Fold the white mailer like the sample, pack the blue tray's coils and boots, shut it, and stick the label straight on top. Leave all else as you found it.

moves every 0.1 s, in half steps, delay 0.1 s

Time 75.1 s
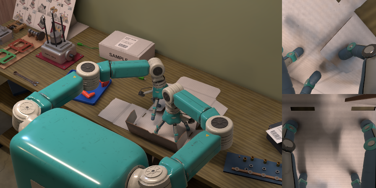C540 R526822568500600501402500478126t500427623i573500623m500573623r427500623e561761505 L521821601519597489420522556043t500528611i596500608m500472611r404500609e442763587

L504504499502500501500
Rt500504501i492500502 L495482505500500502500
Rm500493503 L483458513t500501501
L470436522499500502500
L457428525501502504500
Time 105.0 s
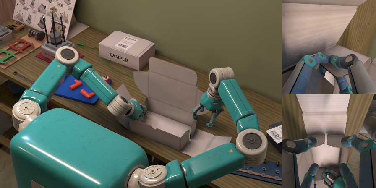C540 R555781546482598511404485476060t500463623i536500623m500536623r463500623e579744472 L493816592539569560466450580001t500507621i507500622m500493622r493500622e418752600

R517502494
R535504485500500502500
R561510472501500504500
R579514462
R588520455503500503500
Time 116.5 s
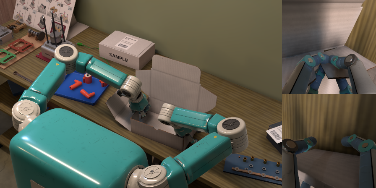C540 R547816559551580533417555495060t500463623i537500623m500536623r464500623e570753493 L495815592519592534473472592001t500506621i507500622m500492623r493500622e419749599

hold
R508528498 Li463500462m500538460
R508530498
R508532498
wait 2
Rt500505500i495500500m500495500r505500500 Lt500486490i478500484m500523483r522500484
R506530499507500494500 L501506498t500501500i499500500m500501500r501500500
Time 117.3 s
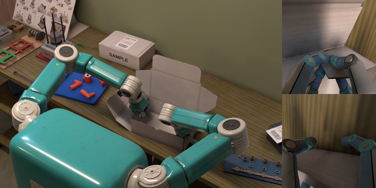C540 R547816559550580533416555495060t500463623i537500623m500536623r464500623e570753493 L495815592519592534473472592001t500506621i507500622m500492623r493500622e419749599

R504528501505500495500t500505500i495500500m500495500r505500500 Lt500502500i501500500m500499500r499500500
R502526501505500497500t500505500i495500500m500495500r505500500 L502504500t500502500i503500500m500497500r498500500
R502522501505500497500t500505500i495500500m500495500r505500500 L502500501t500503499i503500499m500497499r497500499
R500520502505500497500t500505500i495500500m500495500r505500500e500506502 L502494501499500502500t500508501i509500500m500491500r491500500
R500518502506500499500t500505500i495500500m500495500r501500500 L502484501t500520502i520500500m500481500r480500500
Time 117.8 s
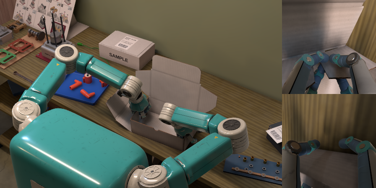C540 R547816559549581532416553494043t500472623i530500623m500529623r471500623e570752493 L495815592519593533474472593009t500511621i510500622m500489623r490500622e419749599

R500518502506500500500t500505500i495500500m500495500 L500472502t500529501i525500501m500473500r475500501
R500518502506500500500t500505500i495500500m500494500 L500460502t500519501m500480500e495474497
R500518502507502502500t500505500i495500500m500499500 L500450500t500508500m500489500e495466495
R500518502507502502500t500505500i494500500r499500500 L498440500498500500500m500497500
R500518502507500502500t500505500i494500500 L492436502496500499500
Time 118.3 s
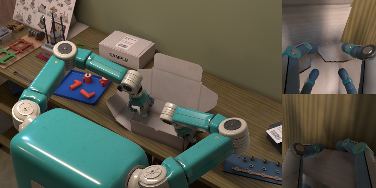C540 R546816559545583533413550495031t500480623i524500623m500525624r471500623e571752492 L495805591518593533474473593060t500537623i535500623m500464623r465500623e418742598

R500518502509500502500t500505500i494500500 L483432504489500497500
R500518502509500502500t500505500i494500500 L470432505479500497500
R500520502507500502500t500505500i494500500 L455436511468498498500
R500520502507500504500t500505500i493500499 L446444516463498499500
R500520502507500504500t500505500i493500499 L447456519461500501500
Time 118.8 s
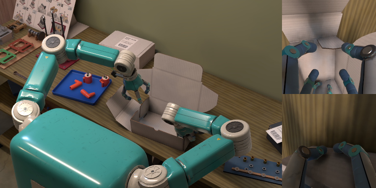C540 R546816560541584536411545496024t500488623i518500624m500525624r470500624e573753490 L487788592520597515473491596060t500537623i537500623m500463623r463500623e403737601

R502520501509500504500t500502500i493500499 L455470519466502502500
R502520501509500504500t500502499i497500499m500497499r503500499 L469482518474502504500
R500522502507500502500t500514492i481500488m500480491r520500492 L481490513483502504500e484502502
R500522502507500502500t500524482i467500473m500465478r536500480
R500522502509498504500t500529475i461500462m500462469r541500470 L499498502498500500500
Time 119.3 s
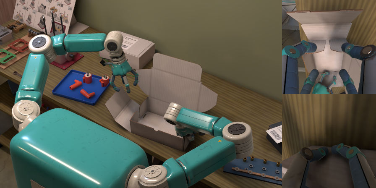C540 R545817560537585537409541498010t500493622i511500622m500516620r477500621e573753488 L477782596518598490474515595060t500537623i537500623m500463623r463500623e396738602

R500520500509498504500t500526477i464500465m500468473r537500472
R500520500509500502500i465500467m500468474r537500473
R500520500511500501500
Ri465500466
R500522502508500500500
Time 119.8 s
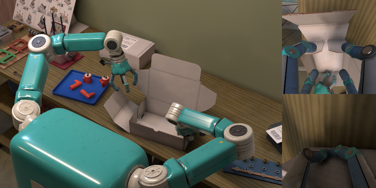C540 R545817560533586539407537498008t500493621i510500621m500515620r477500621e574754487 L477782596518598490474515595060t500537623i537500623m500463623r463500623e396738602

hold
hold
hold
hold
L483502506497498497500
L462506514496496493500
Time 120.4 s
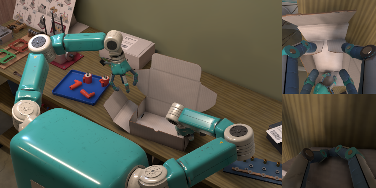C540 R545817560533586539407537498008t500493621i510500621m500515620r477500621e574754487 L476782596519598489473516595060t500537623i537500623m500463623r463500623e394739602

L431510521495494487500
L412514526492492484500
L404524530489492482500e373518480
L409534531489494480500e381516470
L421550532488496478500
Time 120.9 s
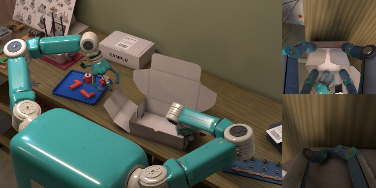C540 R545817560533586539407537498008t500493621i510500621m500514620r477500621e574754487 L456787602533593484471526592060t500537623i537500623m500463623r463500623e371743601

L439564528491498480500
L464566519492500484500
L487562507495500487500
L504558501496500491500
L515552494497500495500
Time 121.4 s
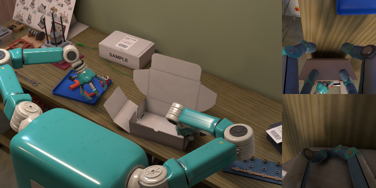C540 R545817560533586539407537498008t500493621i510500621m500514620r478500621e574754487 L446805606548585478475537589060t500537623i537500623m500463623r463500623e352751594

L526540489497500495500
L535524485496500493500
L543508481495500489500e521510511
L548492480492500485500
L548480480492500484500
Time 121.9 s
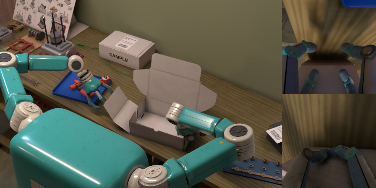C540 R545817560533586539407537498008t500493621i510500621m500514620r478500621e574754487 L456810601555579474479544588060t500537623i537500623m500463623r463500623e357755597

L547476480491500482500
L548478478491500482500
L548484478491500482500
L550488477491500480500
L552494479491500482500
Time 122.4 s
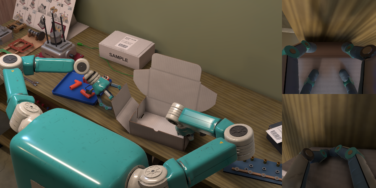C540 R545817560533586539407537498008t500493621i510500621m500514620r478500621e574754487 L469805595568566468488553584060t500537623i537500623m500464623r464500623e362761600

L554496478493500487500
L554496476e543504514
L552496477503500503500
L550498477507498511500r499500500
L547502480508498516500
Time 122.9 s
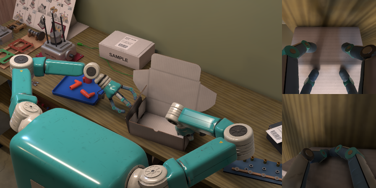C540 R545817560534586539407537498008t500493621i510500621m500514620r477500621e574754487 L483804589570564468489554583060t500537623i537500623m500464623r463500623e374761603

L543502483511500520500m500499501
L538502486516500521500
L532506488522498521500
L525510492527496524500
L517512494530496530500
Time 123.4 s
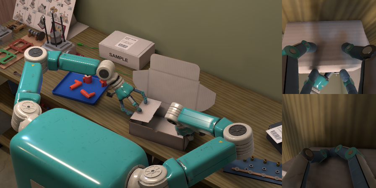C540 R545817560535586538408538498007t500493621i510500621m500514620r478500621e574754487 L491805586559578478480540590060t500537623i537500623m500463623r463500623e387754605

L512512497533496531500e565448490
L510510500533494531500e568450485
L509510502532492529500
L509512504533490527500
L507514502535490526500m500502500
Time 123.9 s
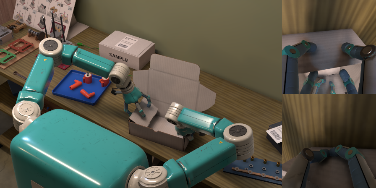C540 R545817560535586538408538498007t500493621i510500621m500514620r478500621e574754487 L493808587533594510468502595062t500537623i537500623m500461624r463500623e408741601

L507512502535490526500
L503512505536488522500m500503499
L500512506537488517500
L498512507536488514500
L494510508533490510500m500503500
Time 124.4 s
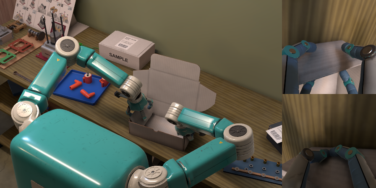C540 R545817560534586539407538498008t500493621i510500621m500514620r478500621e574754487 L493810588515590541461468586061t500537623i537500623m500462623r463500623e422737595

L486508510527490510500
L480506511521490509500m500505500
L476506512517492508500
L474508513515492509500m500509499
L476510512511494510500m500512499
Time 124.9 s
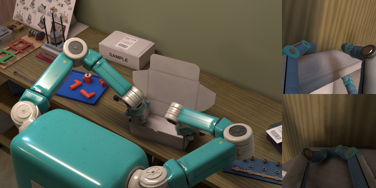C540 R545817560535586538408538498007t500493621i510500621m500514620r478500621e574754488 L489810590505580560456447573068t500537623i537500623m500455623r463500623e431735590

L478510512508496508500m500515499
Lm500517499r501500500
Lm500519498
Lm500520498
Lm500522497r503500500
Lm500524497
L488512511m500525497
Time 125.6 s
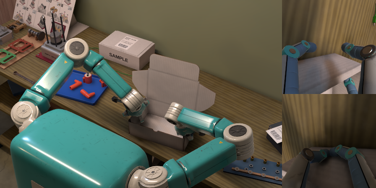C540 R545817560534586539407538498007t500493621i510500621m500514620r477500621e574754488 L488811590503578563456445571068t500537623i537500623m500455623r462500623e431735589

L490514511m500526496r504500500
L492516510m500527495
L494520510m500527495
L494520510m500526495
L493520512m500524495r501500500
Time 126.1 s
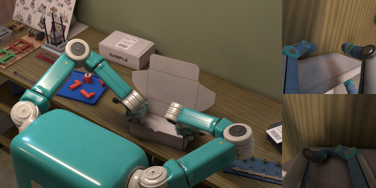C540 R545817560534586539407538498007t500493621i510500621m500514620r477500621e574754488 L489812590503578562456445571062t500537623i537500623m500461623r464500623e432736589

L491518513r499500500
L490518511r498500500
L489520513m500518496
L489524513
L489526513m500515497
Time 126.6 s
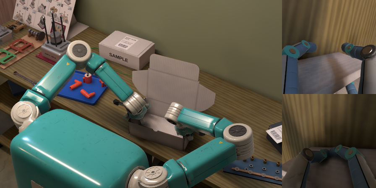C540 R545817560534586539407538498007t500493621i510500621m500514620r477500621e574754488 L490814590503578562456445571055t500537623i537500623m500468622r464500623e434737589

L487530514m500514497
L487532514m500512498
L487534514m500509498
L489534513m500506499
L489534513m500501500
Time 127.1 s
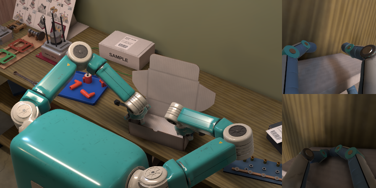C540 R545817560534586539407538498007t500493621i510500621m500514620r477500621e574754488 L489816589499580560456445571048t500537623i537500623m500476622r463500623e435739589

Lm500498500
Lm500495501
Lm500493501
Lm500492501
R506520499 L491528513m500492501
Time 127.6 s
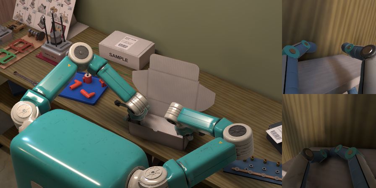C540 R545817560535586538408538498007t500493621i510500621m500514620r478500621e574754488 L489816589498580560456445571052t500537623i537500623m500471622r463500623e435739589

L490526511m500494501
R506518499 L492524510
R504514499 L494520508m500498500
R500510500511500501500 L493514506
R496508501511502501500 L493510506
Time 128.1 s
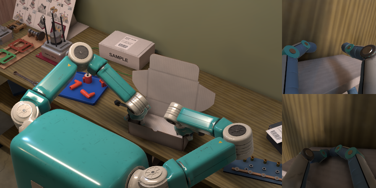C540 R544817560535586538408538499007t500493621i510500621m500514620r478500621e574754488 L489816590498580561456445571059t500537623i537500623m500464623r463500623e435739589

R490506502511504501500 L492508510507508496500
R482506502509508502500 L489508515507512496500
R476506504509510502500 L486510520505514495500e482492511
R476506504508510500500 L487510522503514495500e482494511
R478506503510512500500 L487510524503512497500e479498514
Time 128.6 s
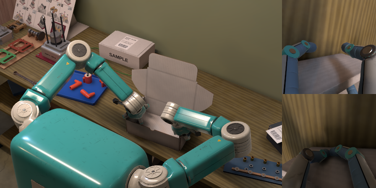C540 R541817560537585537408538504007t500493621i510500621m500514620r478500621e572754492 L488816593503578562461444573060t500537623i537500623m500464623r463500623e432737590

R478506503509512502500 L488510526503512497500e475504517
R477506506509510502500 L486510526503514497500
R479506505508510500500 L485512524503514497500
R480506503508510500500 L487512524501512498500
R484506502508508500500 L489512521501510498500
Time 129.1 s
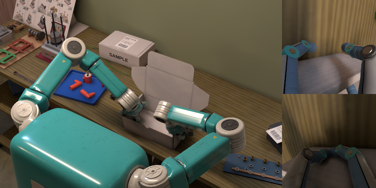C540 R536816561540585534408538512007t500493621i510500621m500514620r478500621e568755496 L486815598509578562467444576060t500537623i537500623m500464623r463500623e426736593

R488506503 L490512517
hold
R496508501508502500500
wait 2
Rt500517488i475500482m500479486r525500486 L496508507
Rt500503498i495500497m500496498r505500498 L499506504
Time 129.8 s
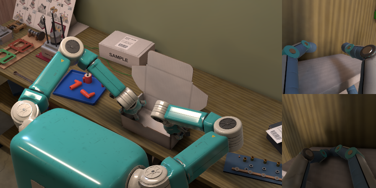C540 R535816561541585533409538514008t500493622i510500622m500514620r478500621e567756498 L485815599509578562469443576060t500537623i537500623m500464623r463500623e425736593

Rt500499500i501500500m500501500r499500500 L502500501500504498500
R499506502t500498500i502500500m500503500r497500500 L503490497498502499500
R498504500506500500500t500497499i503500499m500504500r496500500 L504478493491504498500
R498500499504498499500t500491500i507500500m500507501r493500501 L505466488485508498500
R498492499500496498500t500479500i519500500m500517502r482500501 L501456487476512496500
R500480498496492499500t500476502i527500500m500521503r473500501 L497450488470514497500
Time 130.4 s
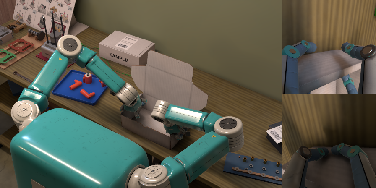C540 R535816561540585534408537514022t500485622i517500622m500520621r472500622e568755497 L486811597512583555471450582060t500537623i537500623m500464623r463500623e420732595

R500462498492486500500t500483501i526500499r473500499 L492446492467512500500
R499452496488480501500i514500500m500512501r489500500 L490446492466510504500
R500448494485476506500t500497500i501500500m500507500r503500500 L486448493465508507500e460482504
R500446492482478511500i495500501m500505500r510500501 L481448497465506509500e464490505
R500446490482484517500r511500501 L476444504471512507500e458494506
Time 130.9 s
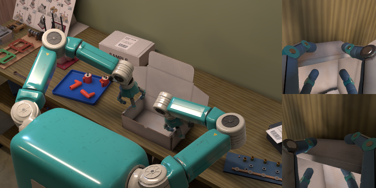C540 R535806560532590530407535495065t500464623i541500622m500542623r451500623e569747493 L484797595513596525480478596060t500537623i537500623m500464623r463500623e407728597

R499448488481490521500m500501500r509500500 L468446514474520504500
R504450484481492523500m500499500r508500500 L462444522478526501500
R508450482482490525500i499500500m500497500 L457444527481530499500
R517450477485484522500m500495500 L458446529483532496500
R525450475491478521500m500494500r501500500 L461450526485530498500
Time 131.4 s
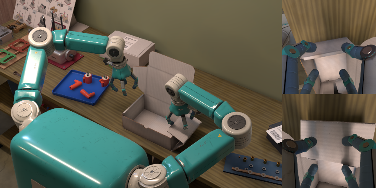C540 R536792556510598516403513480065t500464623i537500623m500542623r463500623e572743487 L474783599514599500502500600060t500537623i537500623m500464623r463500623e393728599

R532448473494474518500 L470460520489522499500
R536448472496472517500 L480474511493514498500
R534450473496472516500e513486462 L489486505498508499500
R533456475497474513500e510488467
R524464482499480511500
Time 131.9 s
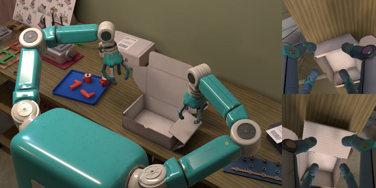C540 R544779549491599511410497456060t500464623i537500623m500537623r463500623e576740477 L468776603514598490517508598060t500537623i537500623m500464623r463500623e389729599

R516478488500486506500
R507488494499494502500
L500498498
R498498499500500500500
hold
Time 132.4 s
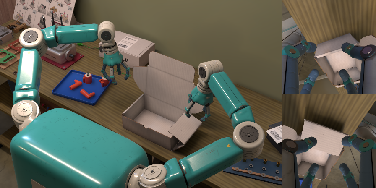C540 R547775547485598509415492449060t500464623i537500623m500537623r463500623e577740475 L469776603514598490517507598060t500537623i537500623m500464623r463500623e389729599

hold
hold
R500496498 L497498497
R499494496
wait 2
R500498498
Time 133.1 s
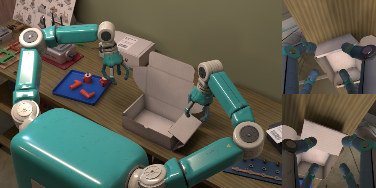C540 R547775547485598509415492449060t500464623i537500623m500537623r463500623e577740475 L468776602514598490517507598060t500537623i537500623m500464623r463500623e389729599

hold
R500500498500502502500 L501500496500498500500t500492500i495500500m500505500r505500500
R501502498501504506500 L506504492502496500500t500490500
R505508497504508509500 L514512488506490500500t500495500i495500500m500505500r505500500e510492498
R512514497506512515500 L521520484510484500500t500496500i495500500m500505500r505500500e516490496
R513520495508516523500 L530528480514480499500i495500500m500505500r505500500
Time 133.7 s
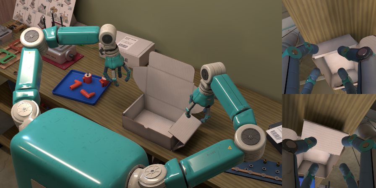C540 R548777547479597513413487453060t500464623i537500623m500537623r463500623e579742472 L471779601515599495510503599046t500529623i531500623m500469623r469500623e391728598

R515524494509520529500 L537536476516474500500t500497499i496500499m500504499r505500499
R517526496510522531500 L541538473518472499500t500487495i482500493m500518493r518500493
R519526495510522531500 L540540471520472497500t500496499i493500498m500506498r506500498
R515530494510520531500 L535540477521476495500t500491497i486500495m500514495r514500495
R509538496512516530500 L529536483523480492500t500507503i508500504m500492504r492500504
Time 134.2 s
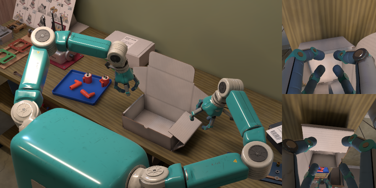C540 R552785546457586527412466469060t500464623i537500623m500537623r463500623e583752461 L482790595515597517486485598024t500519621i518500620m500482619r482500620e403727597

R506540499513512528500 L522532488526484489500
R502540500515508525500 L513532495528490487500e527494491
R498536500511504520500 L508530498528494487500i504500501e521494493
R496528501508502515500 L506528499527496485500r498500500
R496514501506500507500 L504530499523498486500
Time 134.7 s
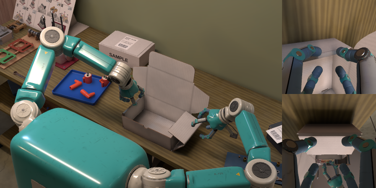C540 R553795547442572539418451470060t500464623i537500623m500537623r463500623e584762454 L486799595524587542475464590039t500526623i526500623m500474623r474500623e410726595

R498504499 L502534501518500489500
L502536501513500495500
R500498498500500500500 L502540501508500498500
L502538501
L500532502
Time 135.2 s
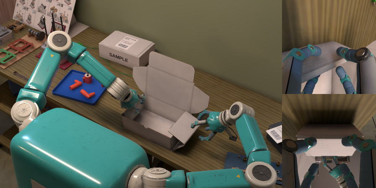C540 R553796547441571539419450469060t500464623i537500623m500537623r463500623e584762453 L487809596528581551473456585039t500526623i526500623m500474623r473500623e414732597

L498524500
L500516498
L500508498
L500502500
hold
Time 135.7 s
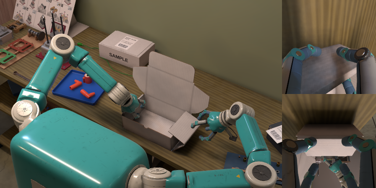C540 R553796547441571539419450469060t500464623i537500623m500537623r463500623e584762453 L487814596528581551473456585039t500526623i526500623m500474623r473500623e416735597

hold
hold
R498500499503500503500 Lt500495500i495500500m500506500r505500500
R496504501503500505500 L500500498
R496510501504500507500 L500502498t500494500i495500500m500506500r505500500
R496516501507500511500 L500506498t500495500i494500500m500506500r505500500
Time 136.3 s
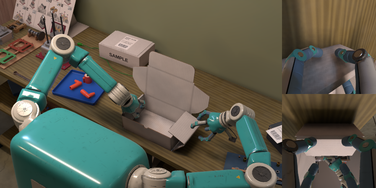C540 R552797547439568541421448468060t500464623i537500623m500537623r463500623e584764453 L487814596528581551473456585029t500521623i522500623m500479623r477500623e416736597

R496518501509500512500e500520490 L500506498t500495500i495500500m500506500r505500500
R496518501509500512500e500518490 L500508498t500495500i494500500m500506500r505500500
R496518501509500512500 L500510498500498498500t500499500i494500500m500506500r506500500
R494518501509500512500 L500514498i500500499m500506500r506500500
R491516504507500513500 L501516498502500500500m500506499r506500499
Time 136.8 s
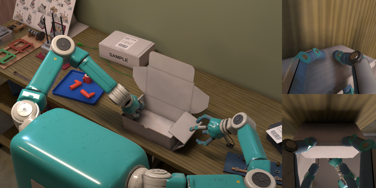C540 R551802548432557546427442463060t500464623i537500623m500537623r463500623e584771451 L487815596528582550472457586018t500518624i517500624m500487624r485500624e416737598

R486512510507500511500 L501518498m500507499r506500499
R479506516 L500520498m500501499r505500500
R476498518500500500500 L500520500r505500500
R472488519496500493500 L500520500t500492497i491500497m500510495r508500496
R472484519491500488500 Lt500480489i475500485m500527482r524500482
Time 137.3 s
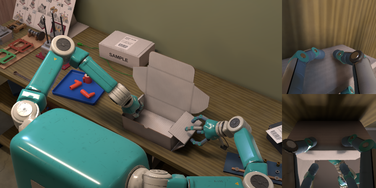C540 R545804552430554547429441462060t500463623i537500623m500537623r463500623e583773454 L488816595528583549473458587014t500518624i518500623m500490623r490500624e416737598

R472484519488500484500 Lt500471479i463500470m500537466r535500466
R472488521487500481500 Lt500469477i461500466m500538461r536500462
R470494522489500480500e497464538
R472500521491500480500 Lt500471478
R478508520493500479500
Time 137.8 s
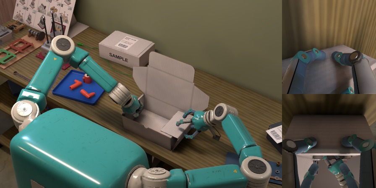C540 R537802557441570541419450468060t500463623i537500623m500537623r463500623e583765464 L488816596527583548473458587009t500515622i516500622m500492622r492500622e416737598

R482512517494502475500
R487510514492502469500
R488506511493504463500
R492506510492504459500
R494506510491504457500t500499500
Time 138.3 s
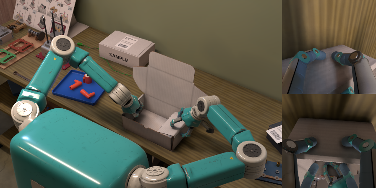C540 R534805560466587536407475473060t500463623i537500623m500537623r463500623e580757474 L488816596527583548473458587009t500515622i516500622m500492622r492500622e416737598

R496508509491506457500
R498510507493508456500
R500510506495510456500
R501510506498510457500m500499500e471470549
R503510505500512459500t500501500
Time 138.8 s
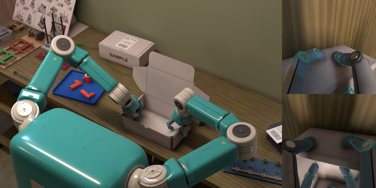C540 R535808562507594532403513481062t500463623i537500623m500538623r463500623e574748487 L488816596527583548473458587009t500515622i516500622m500492622r492500622e416737598

R505508505504512460500
R506508500507512461500
R510506498510512465500m500498500
R515506492507510471500
R518504489503510479500
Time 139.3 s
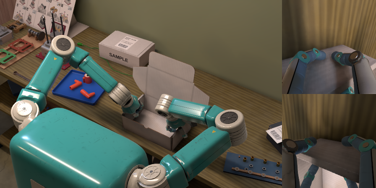C540 R538810562541584535411545494061t500463623i537500623m500538623r463500623e567746496 L488816596527583548473458587009t500515622i516500622m500492622r492500622e416737598

R519502487501508481500
R519502485502508483500m500497499
R516502488501506487500
R512502491500504492500
hold
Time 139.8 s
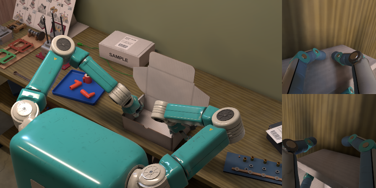C540 R541811559553578534418557499062t500463623i537500623m500539623r461500623e566745497 L488816595528583548474459587009t500515622i516500622m500492622r492500622e416737598

R509502496500502498500m500495500r503500499
Rm500494500
hold
Rm500493500r504500500
R509504496
R509506496r505500500
R509512496m500492500
R509516496r505500499
